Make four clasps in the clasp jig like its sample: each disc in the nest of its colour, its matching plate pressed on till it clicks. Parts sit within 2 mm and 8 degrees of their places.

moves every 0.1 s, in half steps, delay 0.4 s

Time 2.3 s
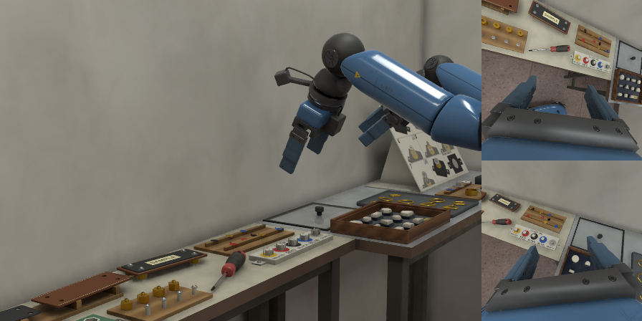C508 R574559729428567521515485598094e651536646 L529557628472586543556478580094e603534554

hold
B502500500
B506499499
B512499497
B518498495
B524498494
B528497494
B532497493
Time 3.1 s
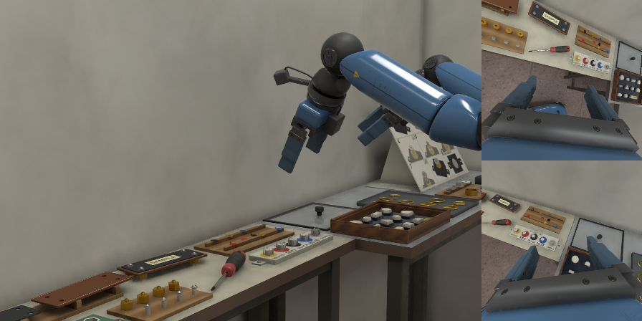C508 R572559730428566521515485598094e649536648 L527556630472585544556478580094e601534555

B534496492
B535496491
B535496491
B535497491
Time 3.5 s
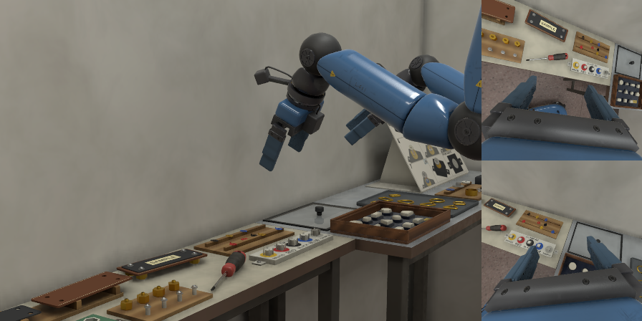C508 R564559737429567523517485597094e640536653 L517557637473586544558477579094e589534562

B534497492
B532497493
B528497494
B523498494
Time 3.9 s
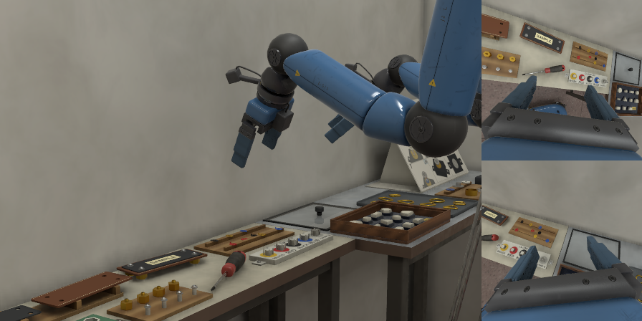C508 R554559746430567524520485597094e627536660 L504557647474586545560478577094e574534570

B518498495
B513499497
B506499499
hold
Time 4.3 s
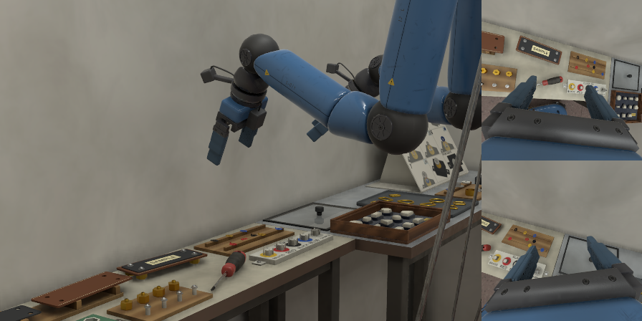C508 R545559753430567526522485597094e617536666 L493557656476586545561477576094e563534577

hold
hold
hold
hold
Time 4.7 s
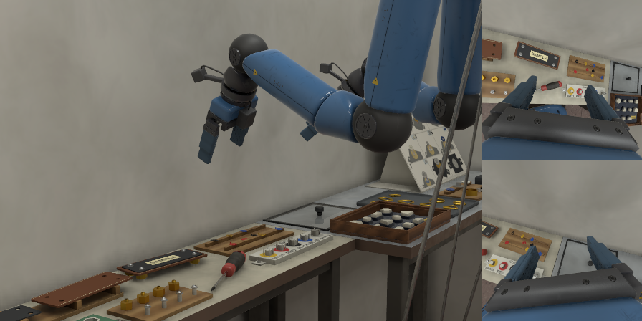C508 R543559756430567526522485596094e614536667 L491557658476586545562477575094e559534579

hold
R496502499503496497500 L491500489500498500500
R495504493507492495500 L485498474500494500500
R492506491509488492500 L476498457497488500500
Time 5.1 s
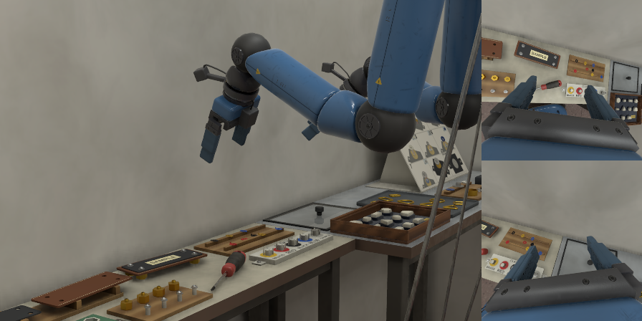C508 R544559755430567526522485596094e615536667 L491557658476586546562477575094e560534579

R489508488513484490500 L466496441496484502500
R484512484517480488500 L459496424496480502500
R481516482520476485500 L454498412496476499500
R480516483520474483500 L456498406496476499500
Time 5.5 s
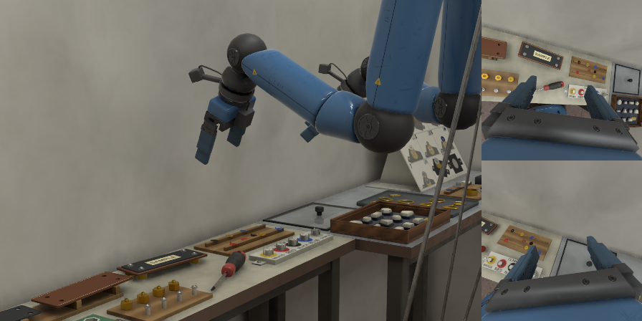C508 R542560754431568525516481597094e614536668 L488557653473586544558478578094e560534578

R480514483518474484500 L463496404494476501500
R483512483520474485500 L468496401494474501500
R484514482520474485500 L472496399494474501500
R484514482520472485500 L478496398494474501500
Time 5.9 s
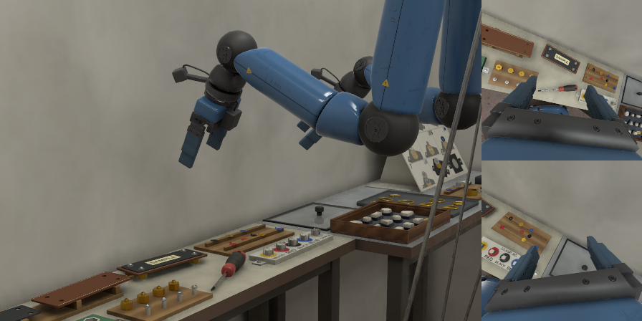C508 R538563751435572524496466594094e614536668 L478556634467587536544480588094e561535574

R484512482520472485500 L484494398493474499500
R484512482520474485500 L489494397494474498500
R484512482519474487500 L495494397496472499500
R484512482519472487500 L502496395494472498500
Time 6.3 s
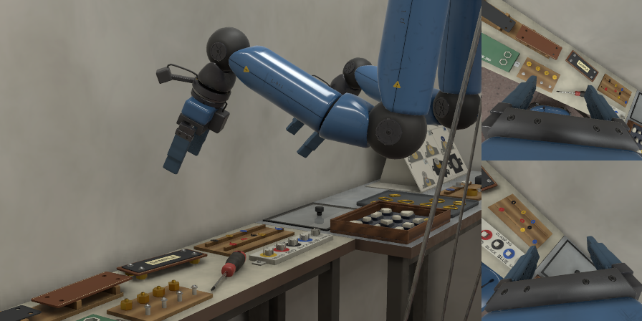C508 R534567747438576522473454585094e614536668 L472555612461588526526484595094e564535570

R484512482520472485500 L507494394494472498500
R486512483519472487500 L512492398494472498500
R487510481519472487500 L518494400494472498500
R487510481519472487500 L523494407494472498500
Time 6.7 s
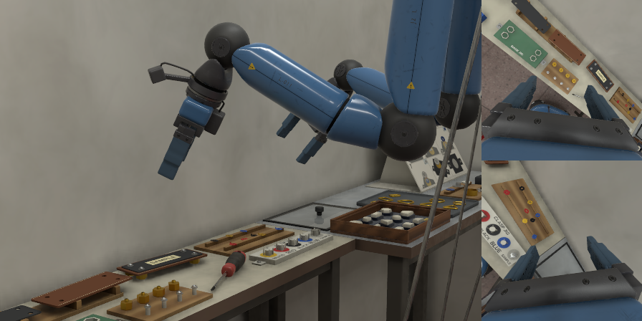C508 R531569743442579521452446569094e613536668 L471554589458590514506487599094e567535568

R485510480519472487500 L524494418496476499500
R486510483519472487500 L520494439496482499500
R486508483519472487500 L516496456497486497500
R487508481519472487500 L511498475498490499500
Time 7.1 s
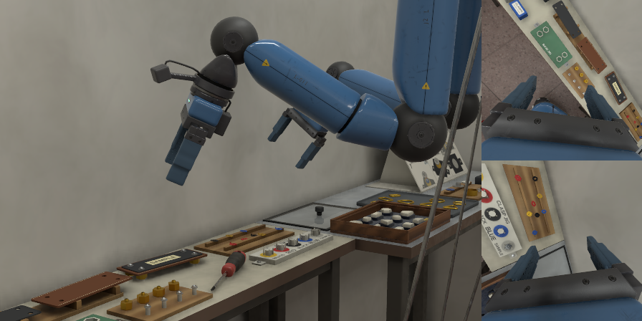C508 R528572739446582521433443548094e613536668 L475553568458591502485490598094e571536567

R487508481519472487500 L506500487
R487510481517472488500
R487508481517472488500
R487506481519470487500
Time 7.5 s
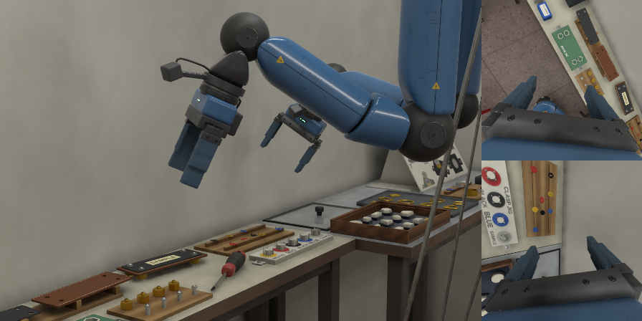C508 R524574735450584522420446524094e612536669 L478552557459591496474492596094e573536567

R488506483519470487500
R488506483517472488500
R487506481517472488500
R487506481519470487500
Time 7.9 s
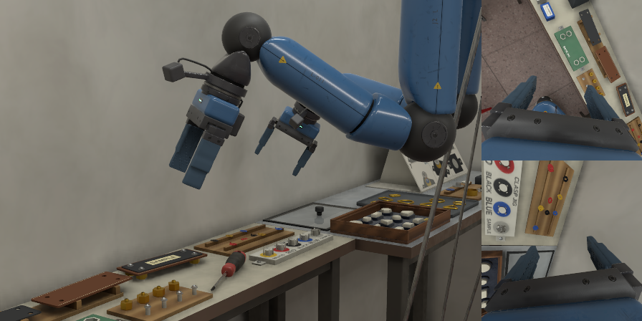C508 R522576731453585523412452498094e612536669 L479552557459591496474492596094e573536567

R488506480517470488500
R490506481517472488500
R490506481517472488500
R488504483517470488500
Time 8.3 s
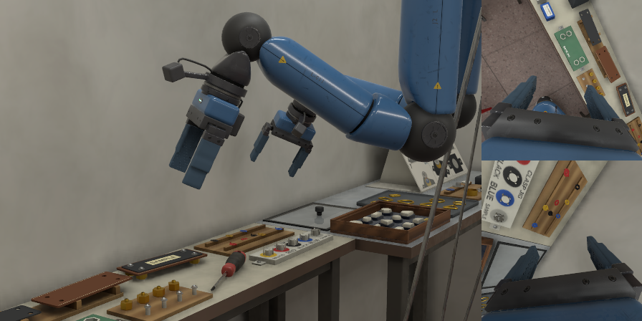C508 R519577727456586525411463472094e611535669 L479552557459591496474492596094e573536567

R488502483519470487500
R488502480517470488500
R490504481517472488500
R491504482516474487500
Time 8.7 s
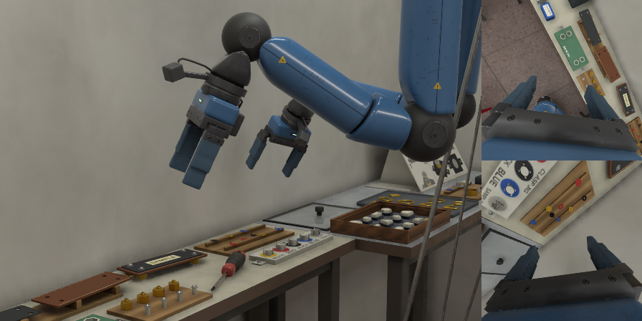C508 R516579723458587527418476448094e611535668 L479552557459591496474492596094e573536567

R490502484513476490500
R495502488511482493500
R498502490508488494500
R497500495505492497500
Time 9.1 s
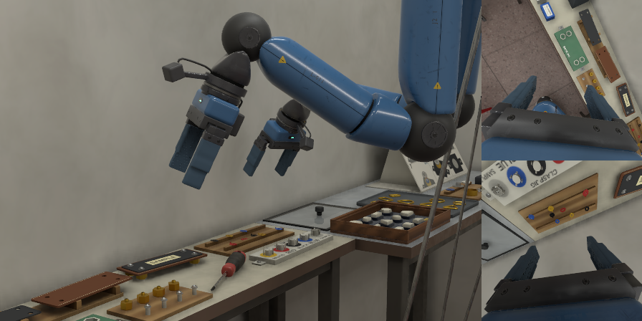C508 R514579718460587530430492429094e610535668 L479552557459591496474492596094e573536567

hold
R500500497500498500500
R501500498
hold
